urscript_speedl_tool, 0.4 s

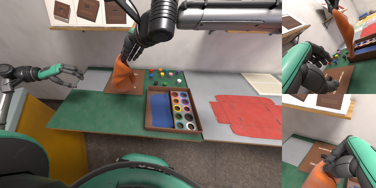R -71 193 346, -55 83 11, 8 -9 99, 0, tips 13 41 125, 20 50 126, 3 49 125, -12 47 121, -28 49 110. L -322 324 340, 60 79 12, -72 60 -34, 45, tips 15 -17 124, 21 -77 126, 4 -77 126, -13 -77 122, -28 -79 110. Base. Head 8 46. Camera 560, -1 78 62, 100 1 0

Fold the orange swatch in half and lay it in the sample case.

speedl(in_tool([-0.018, 0.014, -0.009, -0.21, -0.03, 0.32]), a=5) # right
rq_move(255) # right
set_thumb([0.000, 0.000, 0.000]) # right
set_index([0.000, 0.000, 0.000]) # right
set_middle([0.000, 0.000, 0.000]) # right
set_ring([0.000, 0.000, 0.000]) # right
set_little([0.000, 0.000, 0.000]) # right
speedl(in_tool([0.026, -0.014, 0.033, 0.20, 0.17, -0.46]), a=5) # left
rq_move(137) # left
set_thumb([0.000, 0.000, 0.000]) # left
set_index([0.000, 0.000, 0.000]) # left
set_middle([0.000, 0.000, 0.000]) # left
set_ring([0.000, 0.000, 0.000]) # left
set_little([0.000, 0.000, 0.000]) # left
set_base([0.000, 0.000, 0.000])
set_head([0.00, 0.00])
